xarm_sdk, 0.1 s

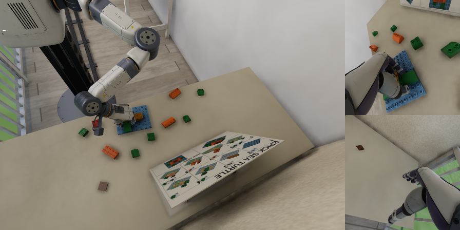R 514 -79 244, 0 0 -100, 100 0 0, 96, tips 15 -12 123, 21 106 124, 4 106 125, -13 107 122, -28 104 102. L 515 310 30, 0 0 -100, 0 -100 0, 16, tips 15 -24 124, 15 -65 126, 7 -45 62, -10 -43 55, -22 -42 50. Base. Camera 853 348 738, -42 23 -88, 28 95 11
right.set_servo_cartesian([514.5, -78.5, 243.8, -180.0, 0.0, 90.0])
right.set_gripper_position(850)
right.move_thumb(14.9, -12.0, 123.1)
right.move_index(21.1, 105.6, 124.2)
right.move_middle(3.9, 106.3, 125.3)
right.move_ring(-12.6, 106.7, 121.6)
right.move_little(-28.2, 104.3, 102.2)
left.set_servo_cartesian([515.3, 309.8, 30.5, 180.0, 0.0, -0.1])
left.set_gripper_position(144)
left.move_thumb(15.2, -23.9, 124.3)
left.move_index(15.1, -65.3, 125.6)
left.move_middle(6.7, -44.9, 62.4)
left.move_ring(-10.3, -43.0, 55.5)
left.move_little(-21.9, -41.7, 50.4)
base.move(0.0, 0.0, 0.0)

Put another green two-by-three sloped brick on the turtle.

right.set_servo_cartesian([514.9, -78.4, 244.1, -180.0, 0.0, 90.0])
left.set_servo_cartesian([516.1, 310.3, 33.5, 180.0, 0.1, -0.1])
left.set_gripper_position(168)
left.move_thumb(15.2, -20.9, 124.3)
left.move_index(15.1, -68.3, 125.6)
left.move_middle(6.7, -44.4, 62.7)
left.move_ring(-10.1, -42.5, 55.7)
left.move_little(-21.5, -41.7, 50.3)
base.move(0.1, 0.0, 0.0)
